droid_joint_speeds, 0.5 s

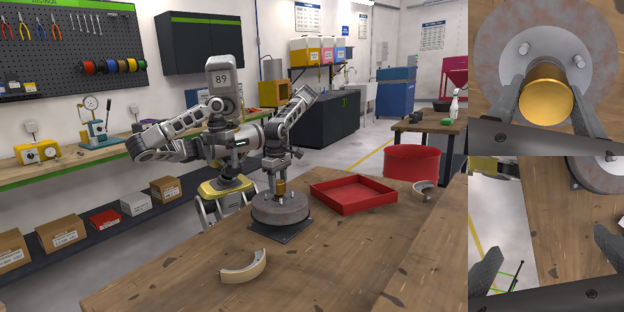R joints 115 46 -74 117 -58 111 143, 315 -167 258, 1 0 -100, 90 44 0, 110. L joints 129 7 -121 88 132 -72 83, 426 -2 153, 1 0 -100, 33 -94 0, 53. Torso joints 305. Base. Camera 1226 -518 567, -88 39 -28, 43 90 -10

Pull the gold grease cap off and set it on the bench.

[0.08, -0.16, -0.26, -0.10, -0.08, -0.21, -0.05, 0.68, 0.23, 0.42, 0.18, 0.48, -0.01, -0.17, -0.48, 0.61, 0.001, 0.000, 0.000, 0.000]
